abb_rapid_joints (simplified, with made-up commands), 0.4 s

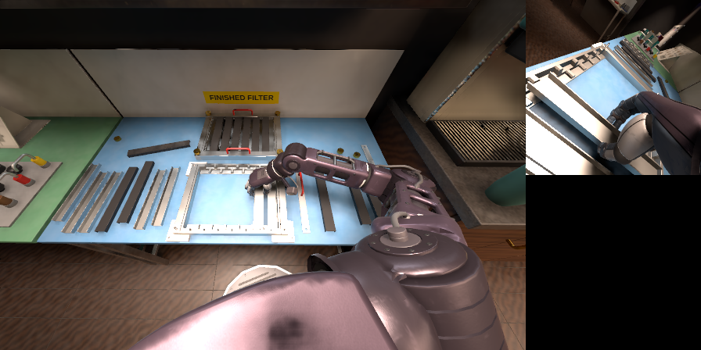R joints 32 54 -52 119 70 -57 -20, 394 -113 39, 1 1 -100, 35 93 1, 27, tips 13 20 104, 20 59 105, 6 59 105, -9 35 48, -18 34 43. Torso joints 666. Base. Head -20 56. Camera 117 -27 575, 53 -19 -83, -34 -94 0
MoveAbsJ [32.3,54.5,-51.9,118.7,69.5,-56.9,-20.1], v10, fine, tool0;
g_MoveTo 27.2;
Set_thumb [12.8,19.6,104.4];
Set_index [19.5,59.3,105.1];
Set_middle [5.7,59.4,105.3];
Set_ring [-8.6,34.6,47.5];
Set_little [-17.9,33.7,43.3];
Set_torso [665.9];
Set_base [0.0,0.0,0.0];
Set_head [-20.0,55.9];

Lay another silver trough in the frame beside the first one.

MoveAbsJ [30.7,53.7,-52.8,116.9,67.8,-55.1,-21.3], v50, fine, tool0;
g_MoveTo 12.4;
Set_thumb [13.8,34.5,100.5];
Set_index [19.1,52.1,103.2];
Set_middle [5.4,52.5,103.2];
Set_ring [-8.7,35.1,46.9];
Set_little [-17.5,33.7,43.3];
Set_base [-0.1,0.0,0.0];
Set_head [-19.9,55.9];
